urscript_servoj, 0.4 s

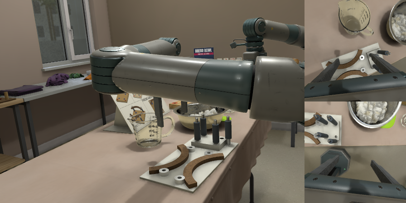R joints 109 70 -86 135 -70 100 -113, 398 -339 198, 0 0 -100, 0 -100 0, 128. L joints 98 20 -87 102 93 -84 76, 590 -15 157, 12 -16 -98, -11 -98 15, 128. Torso joints 576. Base. Camera -2 795 445, 63 -74 -22, -77 -63 -8
servoj([1.9052, 1.2143, -1.5054, 2.3541, -1.2177, 1.7511, -1.9655]) # right
rq_move(0) # right
servoj([1.7046, 0.3511, -1.5134, 1.7807, 1.6179, -1.4698, 1.3342]) # left
rq_move(0) # left
set_torso([0.576])
set_base([0.000, 0.000, 0.0000])

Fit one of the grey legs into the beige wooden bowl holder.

servoj([1.9040, 1.2145, -1.5060, 2.3550, -1.2190, 1.7500, -1.9652]) # right
servoj([1.7020, 0.3037, -1.4979, 1.7496, 1.6942, -1.6268, 1.4392]) # left
